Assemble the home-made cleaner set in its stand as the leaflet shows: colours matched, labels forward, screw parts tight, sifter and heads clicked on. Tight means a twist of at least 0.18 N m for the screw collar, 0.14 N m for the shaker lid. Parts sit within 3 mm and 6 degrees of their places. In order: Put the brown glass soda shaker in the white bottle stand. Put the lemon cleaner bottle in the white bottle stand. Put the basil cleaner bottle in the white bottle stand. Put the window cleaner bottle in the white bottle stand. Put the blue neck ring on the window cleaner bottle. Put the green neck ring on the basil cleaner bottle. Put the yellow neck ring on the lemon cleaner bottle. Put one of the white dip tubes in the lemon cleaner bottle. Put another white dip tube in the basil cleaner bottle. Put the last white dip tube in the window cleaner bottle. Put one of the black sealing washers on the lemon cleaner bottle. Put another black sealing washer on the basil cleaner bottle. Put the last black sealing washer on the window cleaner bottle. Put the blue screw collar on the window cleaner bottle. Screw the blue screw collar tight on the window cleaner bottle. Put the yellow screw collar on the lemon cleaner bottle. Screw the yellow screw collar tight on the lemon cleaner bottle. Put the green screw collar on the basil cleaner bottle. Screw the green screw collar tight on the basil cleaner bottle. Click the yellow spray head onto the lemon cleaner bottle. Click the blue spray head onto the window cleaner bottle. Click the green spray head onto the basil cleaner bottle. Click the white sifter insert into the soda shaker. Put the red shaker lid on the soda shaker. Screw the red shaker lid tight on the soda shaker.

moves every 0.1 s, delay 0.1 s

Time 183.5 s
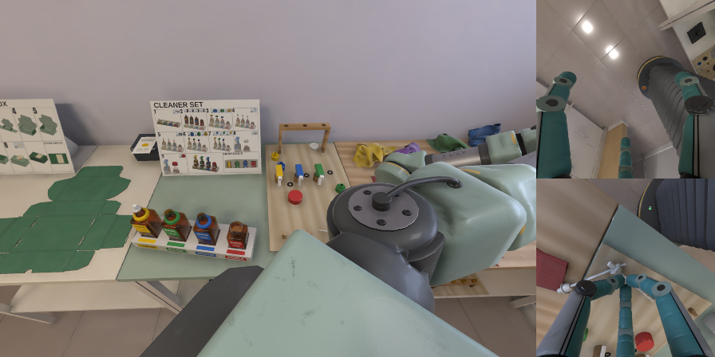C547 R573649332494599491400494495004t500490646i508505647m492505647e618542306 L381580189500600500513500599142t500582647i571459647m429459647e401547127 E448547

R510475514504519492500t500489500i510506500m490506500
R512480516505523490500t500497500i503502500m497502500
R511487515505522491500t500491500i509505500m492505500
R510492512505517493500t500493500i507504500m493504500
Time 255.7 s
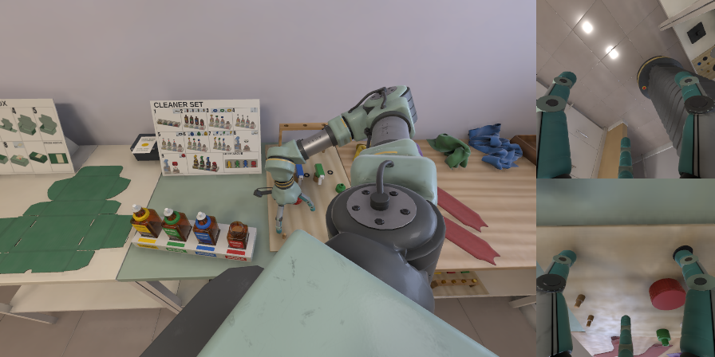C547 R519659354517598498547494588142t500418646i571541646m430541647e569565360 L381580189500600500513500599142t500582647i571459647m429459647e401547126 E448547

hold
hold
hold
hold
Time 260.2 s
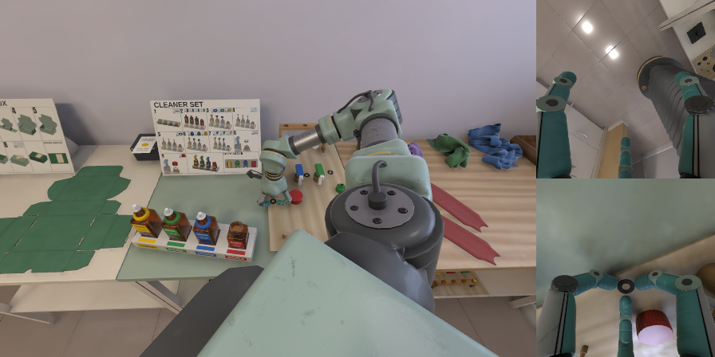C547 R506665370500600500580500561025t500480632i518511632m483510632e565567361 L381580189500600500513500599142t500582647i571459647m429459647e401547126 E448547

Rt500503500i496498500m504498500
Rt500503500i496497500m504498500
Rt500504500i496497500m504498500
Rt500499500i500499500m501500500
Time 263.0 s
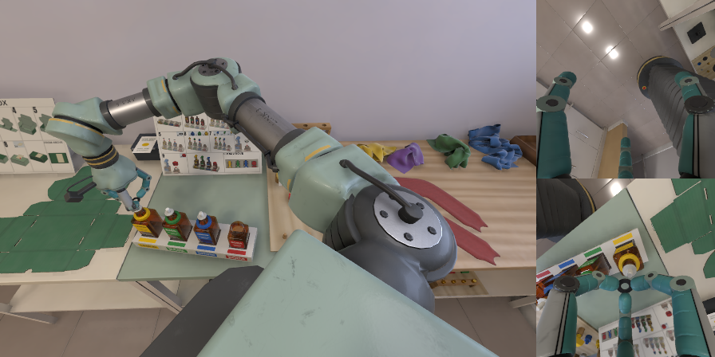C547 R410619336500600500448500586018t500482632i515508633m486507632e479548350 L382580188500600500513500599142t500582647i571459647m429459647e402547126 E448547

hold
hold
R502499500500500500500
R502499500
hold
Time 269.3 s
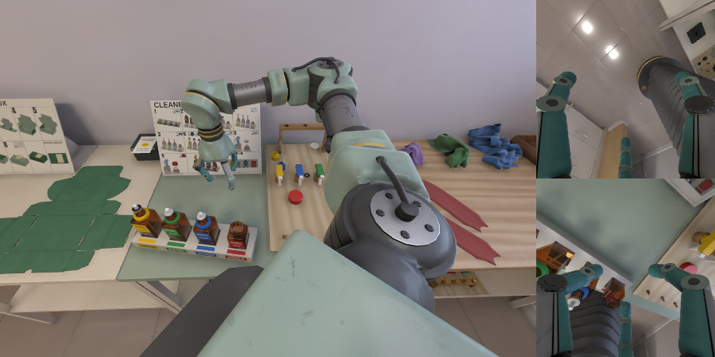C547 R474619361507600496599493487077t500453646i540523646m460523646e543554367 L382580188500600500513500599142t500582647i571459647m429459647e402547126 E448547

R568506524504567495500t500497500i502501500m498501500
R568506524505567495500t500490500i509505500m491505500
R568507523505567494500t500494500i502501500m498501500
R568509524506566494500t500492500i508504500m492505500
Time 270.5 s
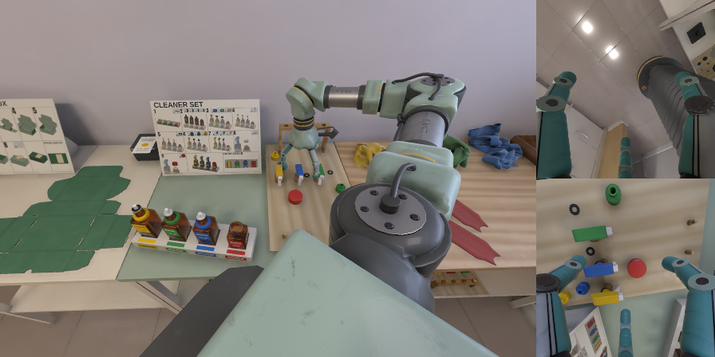C547 R538629385513599493430504429119t500430647i558533647m442533647e587555349 L381580189500600500513500599142t500582647i571459647m429459647e401547126 E448547

R549531517506548494500t500489500i512507500m488507500
R534536511505533496500t500492500
R520537506503519497500t500494500
R510531502502509499500t500498500
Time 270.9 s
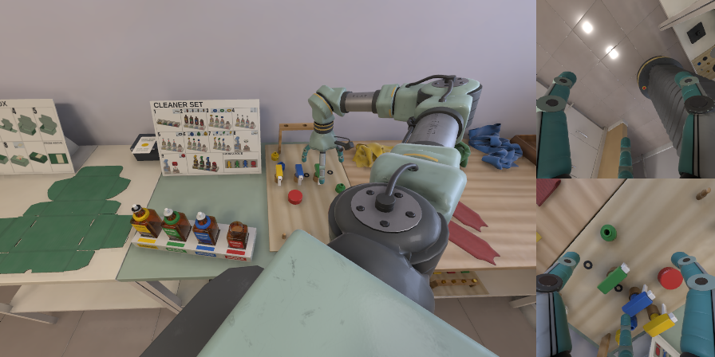C547 R553639390515598491404512473142t500420647i570541647m430541647e589555348 L381580189500600500513500599142t500582647i571459647m429459647e401547126 E448547

R504523500
R502514499
hold
hold
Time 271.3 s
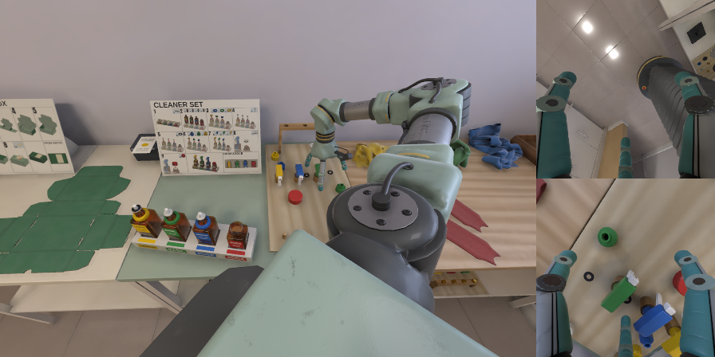C547 R554647391515598491403513478142t500418647i571541647m429541647e587556349 L381580189500600500513500599142t500582647i571459647m429459647e401547126 E448547

hold
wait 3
R499499499
R498498499
hold
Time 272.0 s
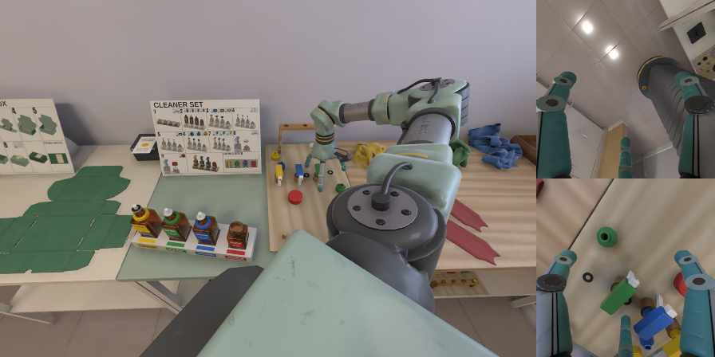C547 R554647391515598492403513478142t500418647i571541647m429541647e587556349 L381580189500600500513500599142t500582647i571459647m429459647e401547126 E448547

hold
R500499499
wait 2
R502507498
R503514498
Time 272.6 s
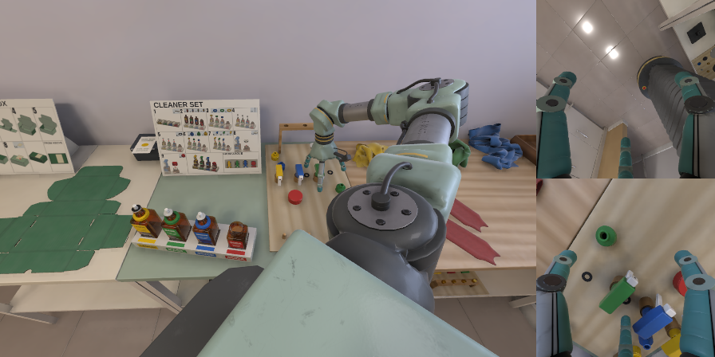C547 R554647391515598492403513478142t500418647i571541647m429541647e587556350 L381580189500600500513500599142t500582647i571459647m429459647e401547126 E448547

R504521498
R504523498
R504522498
R503519498
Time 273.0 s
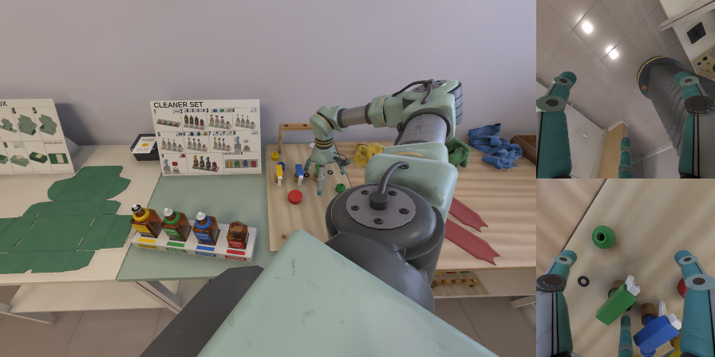C547 R555654391515598492403513478142t500418647i571541647m429541647e585558351 L381580189500600500513500599142t500582647i571459647m429459647e401547126 E448547

R502512498
hold
hold
R500500500
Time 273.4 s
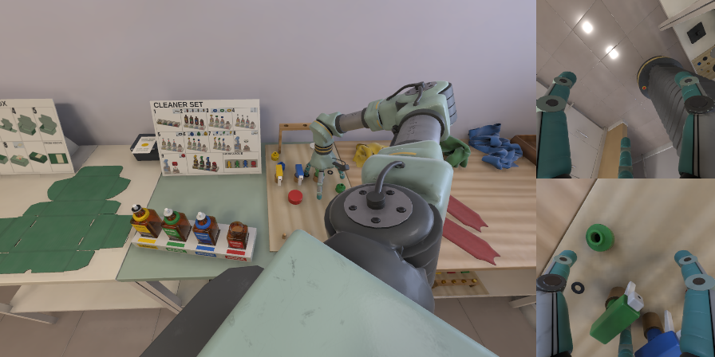C547 R555658390515599492403513478142t500418647i571541647m429541647e584559352 L381580189500600500513500599142t500582647i571459647m429459647e401547126 E448547

R498500505
R495500512m501499500
R492500519
R490500524
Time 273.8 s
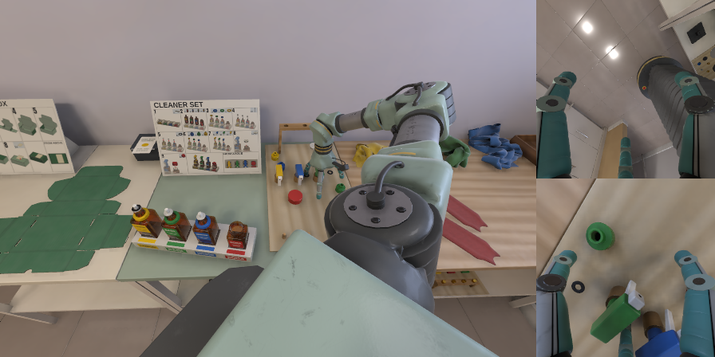C547 R554658392515599492403513478142t500418647i571541647m432540647e582559353 L381580189500600500513500599142t500582647i571459647m429459647e401547127 E448547

R489500527m497500499
R490499527e475506515
R491499524m498500500
R492498521
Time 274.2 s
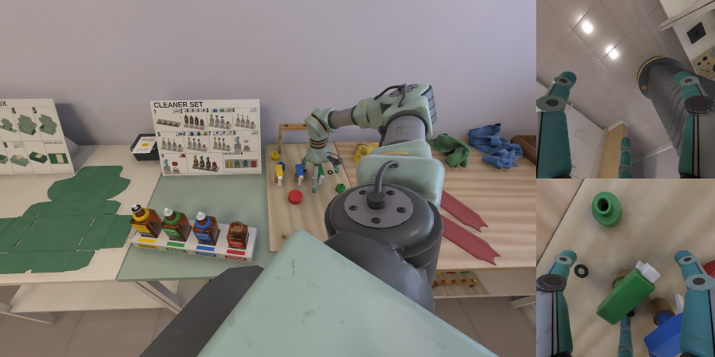C547 R551658400515599491403513478142t500419647i571541647m430540646e575562357 L381580189500600500513500599142t500582647i571459647m429459647e401547126 E448547

R494498514
Rm501500500
hold
hold
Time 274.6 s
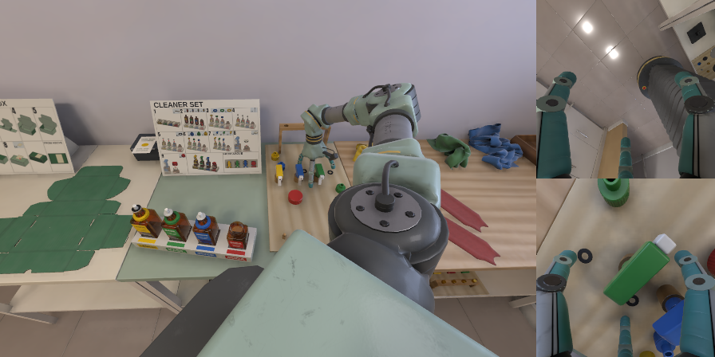C547 R549658405515598491403513478142t500418647i571541647m429540647e571563359 L381580188500600500513500599142t500582647i571459647m429459647e401547126 E448547

hold
R500485500t500503501i497498502m504498502
R499471501500498501500t500507502i491495503m510495503
R496463505500493502500t500507500i494496500m506497500
R492465508500488504500t500505500i499499500m501500500
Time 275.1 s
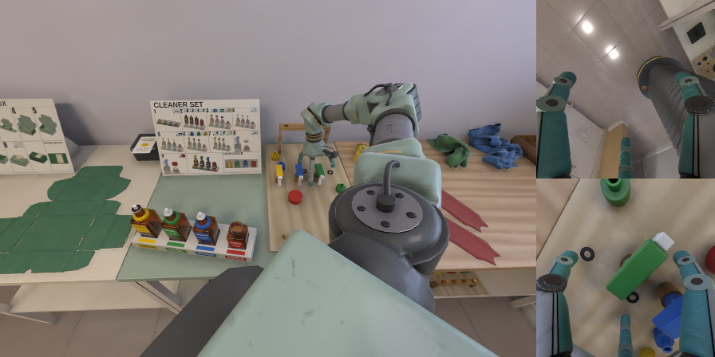C547 R549653406515599492403513477136t500423648i566538649m435537649e574561358 L381580188500600500513500599142t500582647i571459647m429459647e401547126 E448547

R489475511500484505500t500507501i491495502m509495502
R487484513501482506500t500502499i498499498m503498498
R487492514501481506500t500508499i494497498m506496498
R486496514501480506500t500507498i497498497m504498497
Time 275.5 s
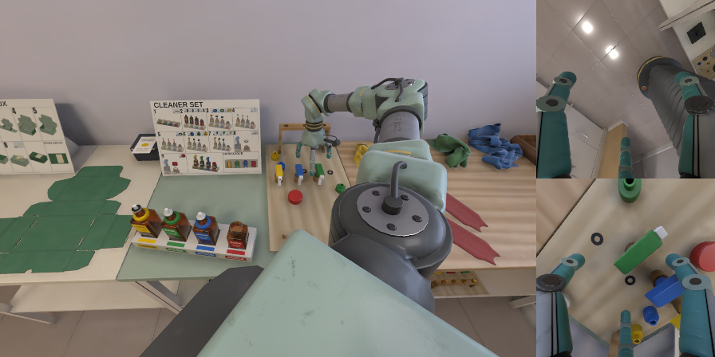C547 R545646409511599494408508461122t500429648i559534649m442534648e573559358 L381580189500600500513500599142t500582647i571459647m429459647e401547126 E448547

R487499514501480506500t500508499i493496499m508495499
R486502514502480506500t500507500i491495500m510494500
R487505514502480505500t500507500i490494500m511494500
R487509514502481505500t500507500i490494500m511494500
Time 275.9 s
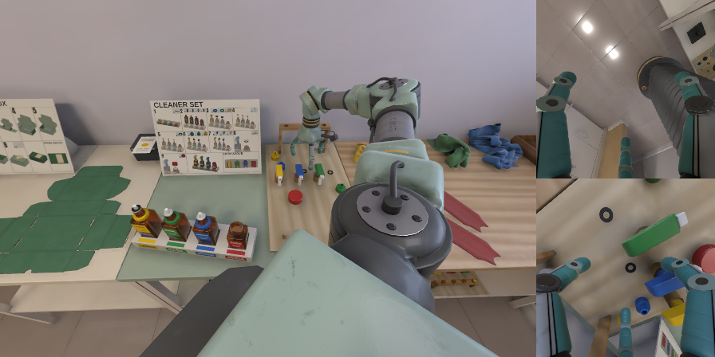C547 R540646414505600497419502442102t500439647i552530647m450528647e570560359 L381580188500600500513500599142t500582647i571459647m429459647e401547126 E448547

R489516511502484504500t500506500i490494500m511494499
R491521509502487504500t500506500i490494498m510494495
R495521505t500507500i490494494m510494491
R498517502t500508500i490494490m511493488
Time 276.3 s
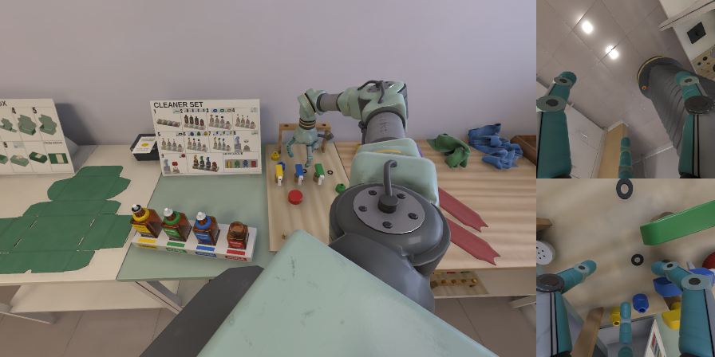C547 R537651418501600499430500428077t500447647i539523646m464521644e565563361 L381580188500600500513500599142t500582647i571459647m429459647e401547126 E448547

Rt500511495i489494488m510494491
R500504499t500512492i490494492m509495495
Rt500512489i492495495m503499498
Rt500513490i497499498m503498499
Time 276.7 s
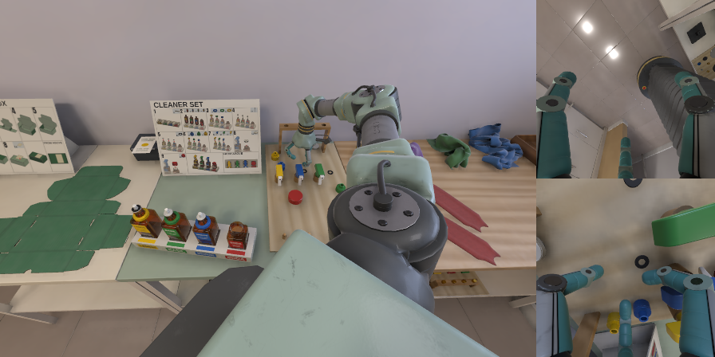C547 R536655419500600500432500427049t500461641i526515634m476514633e564565361 L381580188500600500513500599142t500582647i571459647m429459647e401547126 E448547

Rt500510494i497499500
Rt500507497i498499500
R501498499500499500500t500499503i495497498m505498498
Rt500493503i499499500m501500500
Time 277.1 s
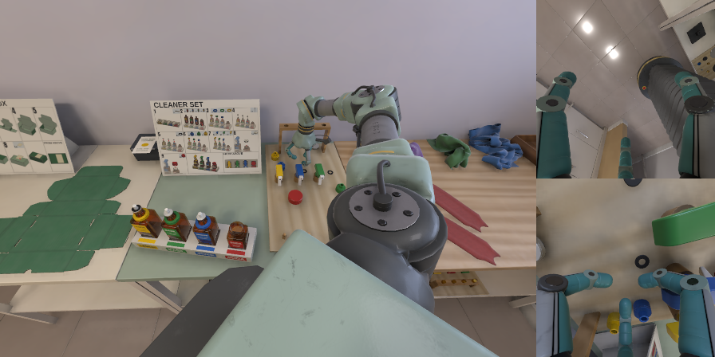C547 R536655419500600500432500427037t500473633i522513633m477513633e564565362 L381580188500600500513500599142t500582647i571459647m429459647e401547126 E448547

Rt500498499
Rt500505497i501500501
R501492498i501501500
R501481497t500504499
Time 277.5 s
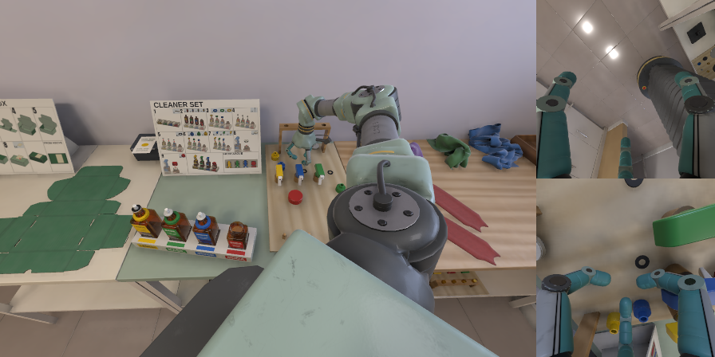C547 R536655419500600500432500427036t500472633i521512633m479512632e564565361 L381580188500600500513500599142t500582647i571459647m429459647e401547126 E448547

R504477491t500501500m499500500
R508484482
R511497476
R510508477
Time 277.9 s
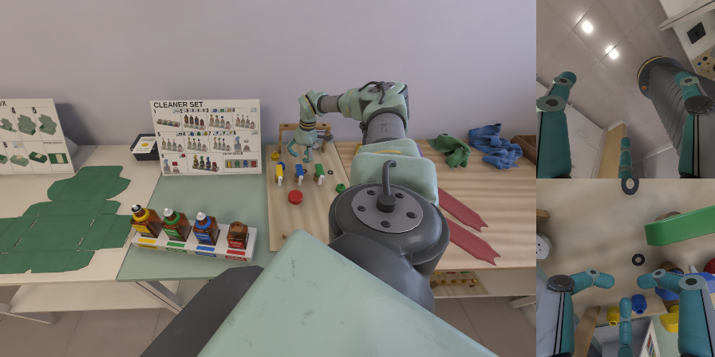C547 R538650416500600500432500427035t500474633i522513632m478512632e571561359 L382580188500600500513500599142t500582647i571459647m429459647e401547126 E448547

R507513483
R504514491
R501510496
hold
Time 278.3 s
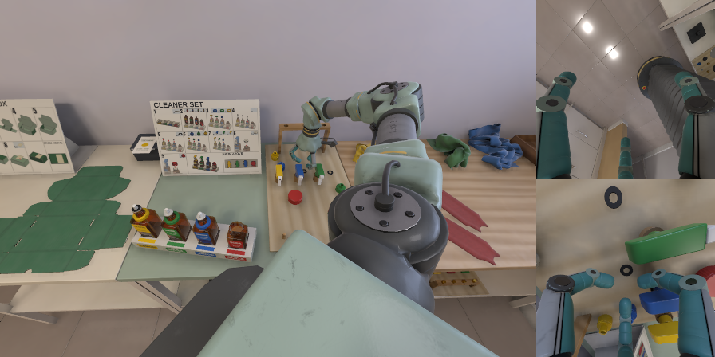C547 R540654411500600500432500427035t500474633i522513632m478513632e572562358 L381580189500600500513500599142t500582647i571459647m429459647e401547126 E448547

R500501498
hold
hold
hold
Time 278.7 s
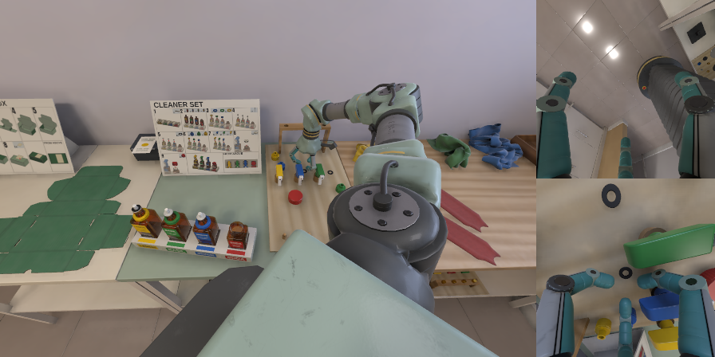C547 R540655411500600500432500427035t500474633i522513632m478513632e573562358 L381580188500600500513500599142t500582647i571459647m429459647e401547126 E448547

hold
R500509499
R500519499
R501527499
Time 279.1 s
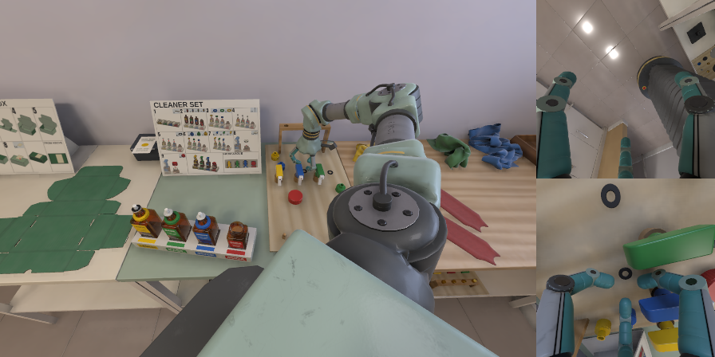C547 R540657411500600500432500426035t500474633i522513632m478513632e571563359 L381580189500600500513500599142t500582647i571459647m429459647e401547126 E448547

R501527499
R501519499
R501510499
hold
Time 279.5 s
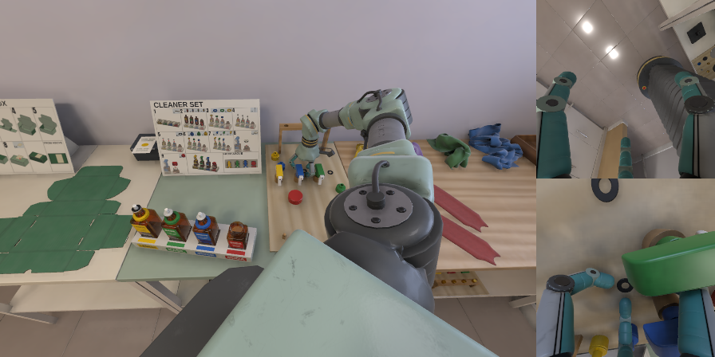C547 R540665410500600500432500427035t500475633i522513632m478513632e568566359 L381580188500600500513500599142t500582647i571459647m429459647e401547126 E448547

hold
hold
Rt500504500i497498500m503498500
Rt500505500i496497500m504498500
hold
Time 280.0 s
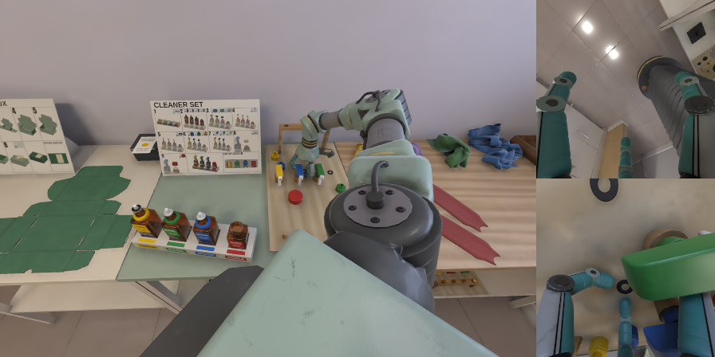C547 R540665411500600500432500427032t500477632i521512632m479512632e568566360 L381580189500600500513500599142t500582647i571459647m429459647e401547126 E448547

Rt500503500i496498500m504498500
Rt500503500i496498500m504498500
Ri496498500
Rt500503500i496498500m504498500
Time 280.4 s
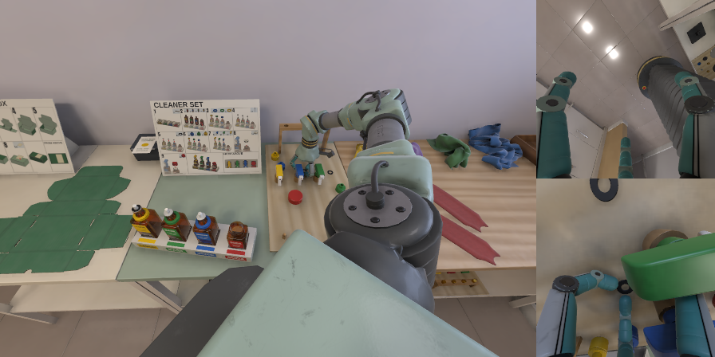C547 R540665411500600500432500427022t500481632i516510632m484509632e568566360 L381580189500600500513500599142t500582647i571459647m429459647e401547126 E448547

Rt500503501i496498501m504498501
Rt500504501i496498501
R500491499t500500499i498499499m502499499
R500477499t500502497i496497496m505498496
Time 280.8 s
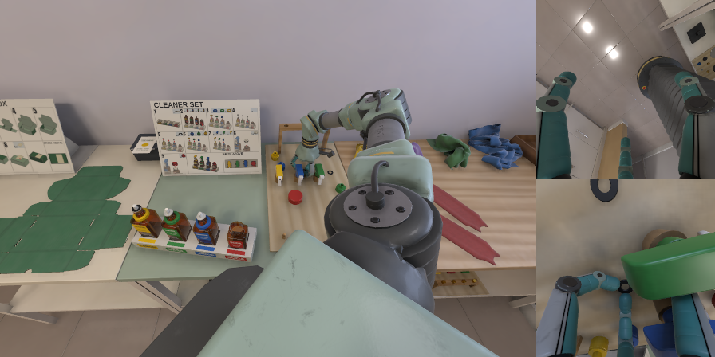C547 R540664411500600500432500427018t500483634i514508634m485508634e569566360 L381580189500600500513500599142t500582647i571459647m429459647e401547126 E448547

R500460499
R499444498
R493438493m504498497
R482438486
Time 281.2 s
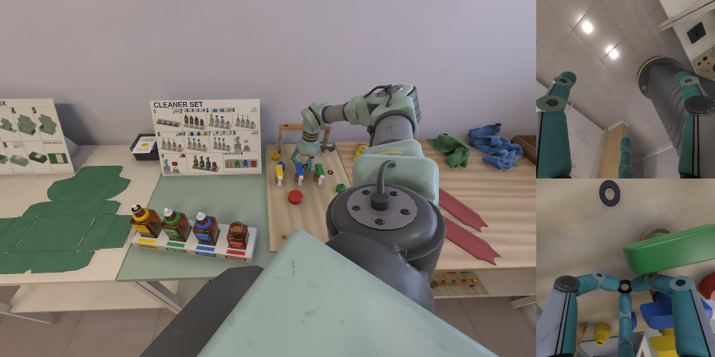C547 R540653410500600500432500426018t500482632i514508632m485508633e575560357 L381580188500600500513500599142t500582647i571459647m429459647e401547126 E448547

R467447476
R453460466500499500500
R442472458
R436480453500498500500
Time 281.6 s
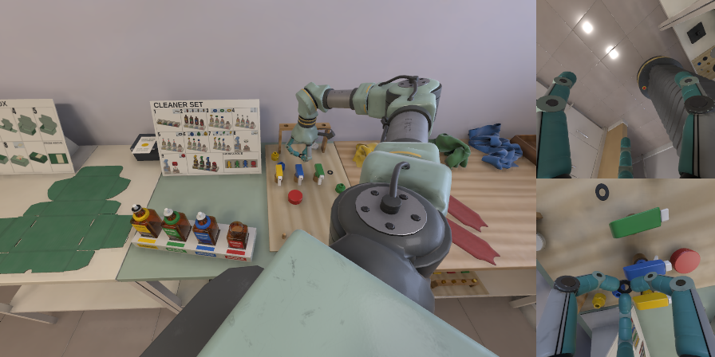C547 R529637403500600500432500426018t500482632i514508632m485508633e577558356 L381580189500600500513500599142t500582647i571459647m429459647e401547126 E448547

R433484451e476498514
R433486450500498500500e468498517
R433487451e462497518
R433487451
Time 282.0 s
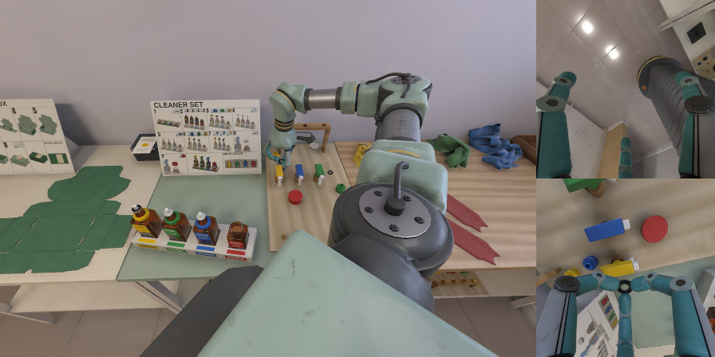C547 R508632388500600501434501425018t500482632i514508632m485508633e569557360 L381580189500600500513500599142t500582647i571459647m429459647e401547126 E448547

R433487451500498500500
R433487451
R433487451499498500500
R434487451
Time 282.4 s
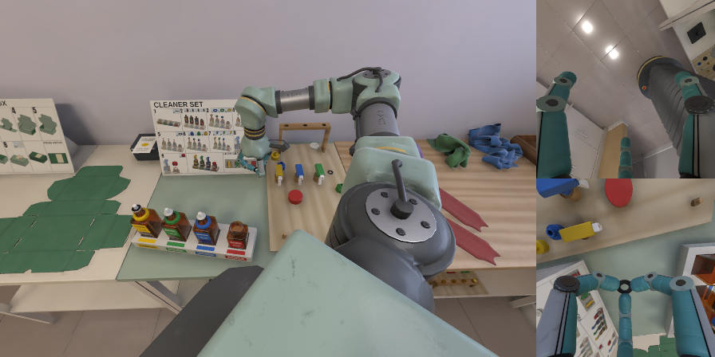C547 R487628372500600501435501424018t500482632i514508632m485508633e553557365 L382580188500600500513500599142t500582647i571459647m429459647e401547126 E448547

R433487450499498500500e430499510
R434487450e428497506 Le501497500
R433487451500498501500e426495502
R434487452
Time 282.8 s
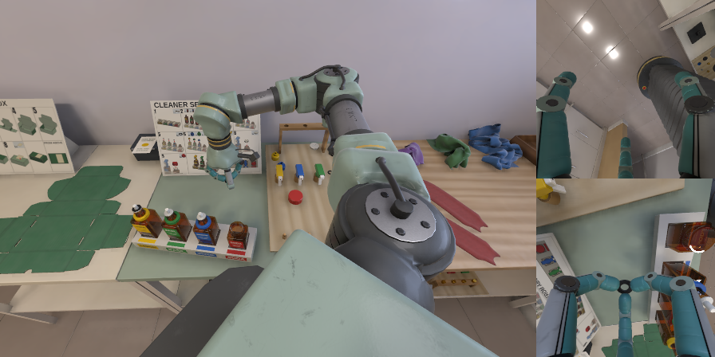C547 R465625357501600500436501423018t500482632i514508632m485508633e531556368 L382580188500600500513500599142t500582647i571459647m429459647e402547126 E448547

R437488454500498501500
R441488457
R449490461
R457491467
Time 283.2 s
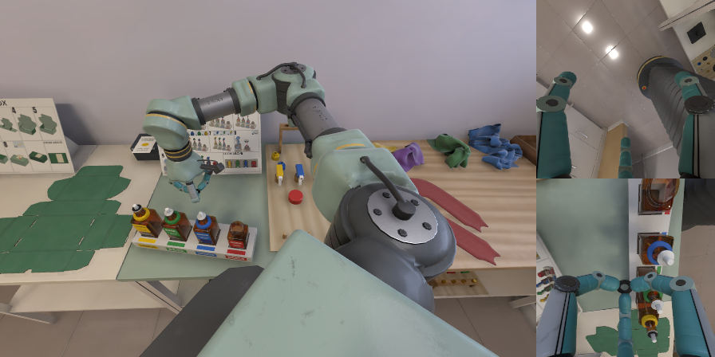C547 R445621342500600500438501422018t500482632i514508632m485508633e509555365 L382580188500600500513500599142t500582647i571459647m429459647e402546126 E448547

R466492474
R474494481500499501500
R483496487i497498498m505498496
hold
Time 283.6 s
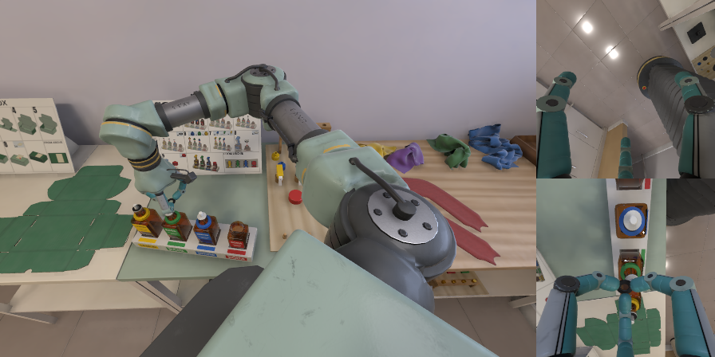C547 R434619334500600500438500421018t500482632i514508632m485508633e498555361 L382580188500600500513500599142t500582647i571459647m429459647e402546126 E448547

hold
hold
hold
hold
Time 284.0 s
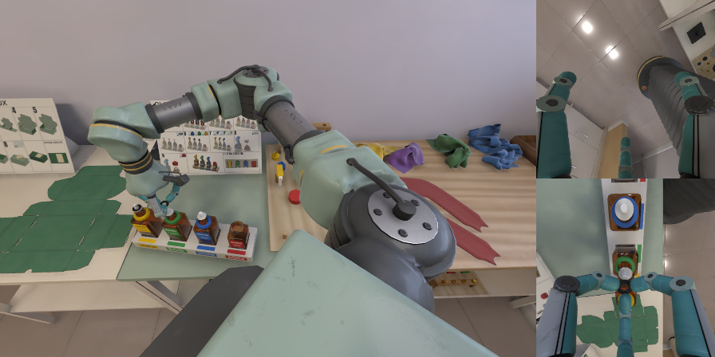C547 R432619333500600500439500421018t500482632i514508632m485508632e497555361 L382580188500600500513500599142t500582647i571459647m429459647e402546126 E448547

hold
hold
R503499501
hold
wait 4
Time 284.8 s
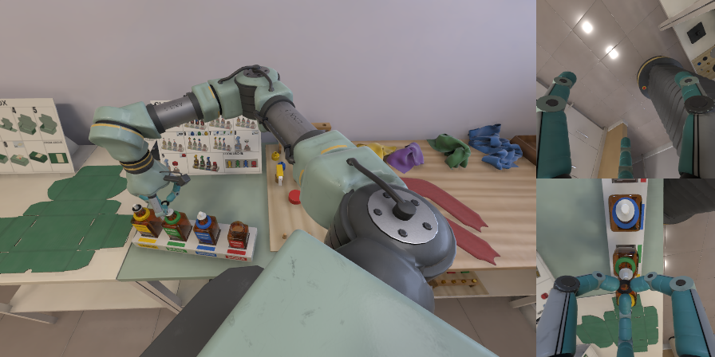C547 R433619333500600500439500421018t500482632i514508632m485508632e497555361 L382580188500600500513500599142t500582647i571459647m429459647e402546126 E448547

R502501500
R502503500
R502506499
R501506499
R501507499499500499500
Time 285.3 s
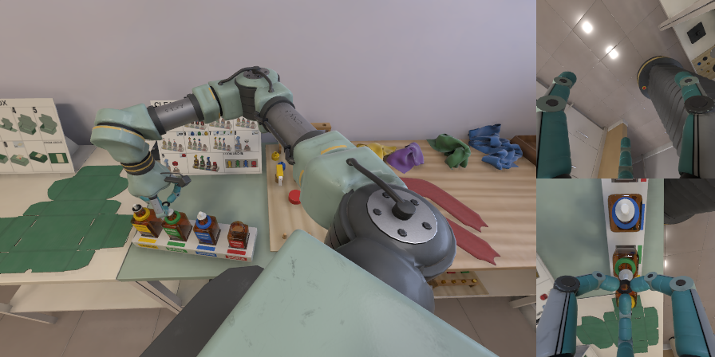C547 R433620333500600500438500421018t500482632i514508632m485508632e497556361 L382580188500600500513500599142t500582647i571459647m429459647e402546126 E448547

R501506500
R502507500
R502506500
R502507500
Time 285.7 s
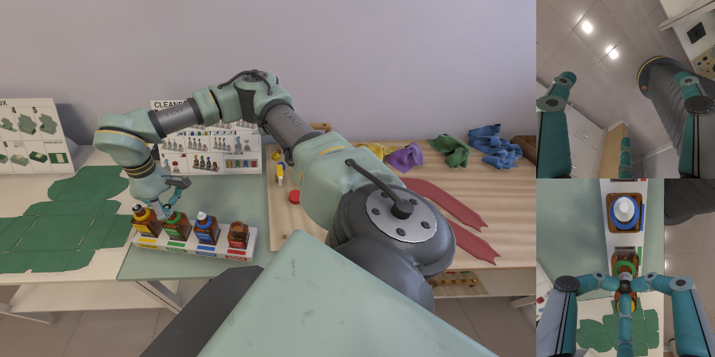C547 R433623333501600500439500421018t500482632i514508632m485508632e497557361 L382580188500600500513500599142t500582647i571459647m429459647e402546126 E448547

R501507500
R501507500
R501507500t500502499i498498499m504499498
R501506500
